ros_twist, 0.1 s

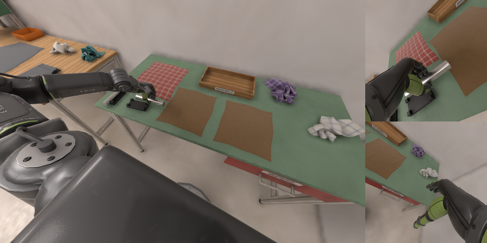R 291 -420 1117, 0 0 -100, 100 0 0, 96, tips 15 -12 123, 21 106 124, 4 106 125, -13 107 122, -28 104 102. L 422 413 913, -1 0 -100, -100 -6 1, 21, tips 16 -31 124, 21 -68 124, 4 -66 126, -13 -67 122, -28 -66 109. Base. Head 28 55. Camera 84 35 1392, 51 27 -82, 47 -88 0

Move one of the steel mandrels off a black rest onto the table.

right_twist: {linear: {x: 0.000, y: 0.000, z: 0.000}, angular: {x: 0.00, y: 0.00, z: 0.00}}
right_gripper: {position: 0.096}
right_thumb: {thumb_x: 0.000, thumb_y: 0.000, thumb_z: 0.000}
right_index: {index_x: 0.000, index_y: 0.000, index_z: 0.000}
right_middle: {middle_x: 0.000, middle_y: 0.000, middle_z: 0.000}
right_ring: {ring_x: 0.000, ring_y: 0.000, ring_z: 0.000}
right_little: {little_x: 0.000, little_y: 0.000, little_z: 0.000}
left_twist: {linear: {x: 0.038, y: -0.144, z: -0.005}, angular: {x: -0.01, y: 0.01, z: -0.13}}
left_gripper: {position: 0.005}
left_thumb: {thumb_x: 0.000, thumb_y: 0.000, thumb_z: 0.000}
left_index: {index_x: 0.000, index_y: 0.000, index_z: 0.000}
left_middle: {middle_x: 0.000, middle_y: 0.000, middle_z: 0.000}
left_ring: {ring_x: 0.000, ring_y: 0.000, ring_z: 0.000}
left_little: {little_x: 0.000, little_y: 0.000, little_z: 0.000}
cmd_vel: {linear: {x: 0.000, y: 0.000}, angular: {z: 0.00}}
head: {pan: 0.00, tilt: 0.00}
